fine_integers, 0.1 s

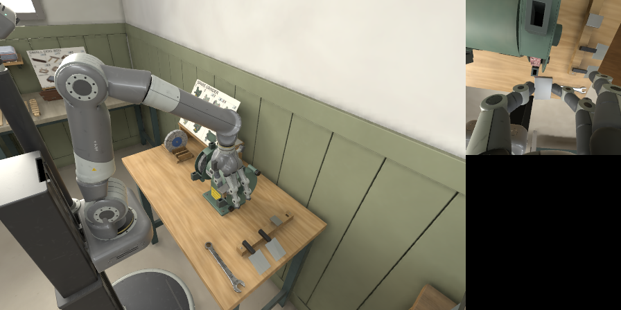R 446 -116 243, 0 -2 -100, 15 -99 2, 28, tips 0 -28 176, 30 95 176, 0 24 178, -30 94 177. Base. Camera 34 -645 882, 52 62 -58, 79 -61 5
44646,-11634,24292,31174,2334,-47,2830,0,-2769,17569,3034,9455,17611,0,2391,17789,-3034,9448,17664,0,0,0

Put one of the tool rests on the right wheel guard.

44569,-9558,22231,31415,722,30,1366,0,-1605,17224,3034,9445,17619,0,589,17170,-3034,9439,17670,15,0,-1
